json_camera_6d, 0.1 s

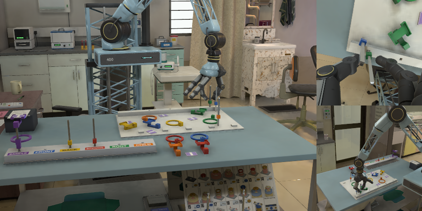R 263 -48 1810, -5 97 25, -91 5 -40, 27, tips 0 -26 176, 30 124 158, 0 24 178, -30 125 157. Base. Camera 524, -1 -96 -27
{"arm": {"position": [0.263, -0.048, 1.810], "rotation": [0.401, 0.248, -0.882, -0.915, 0.055, -0.400], "gripper": 0.027, "thumb": [0.000, -0.026, 0.176], "index": [0.030, 0.124, 0.158], "middle": [0.000, 0.024, 0.178], "ring": [-0.030, 0.125, 0.157]}, "base": [0.000, 0.000, 0.000]}

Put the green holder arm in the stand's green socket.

{"arm": {"position": [0.264, -0.031, 1.815], "rotation": [0.401, 0.245, -0.883, -0.915, 0.064, -0.398], "gripper": 0.027, "thumb": [0.000, -0.026, 0.176], "index": [0.030, 0.124, 0.157], "middle": [0.000, 0.024, 0.177], "ring": [-0.030, 0.124, 0.156]}, "base": [0.000, 0.000, 0.000]}
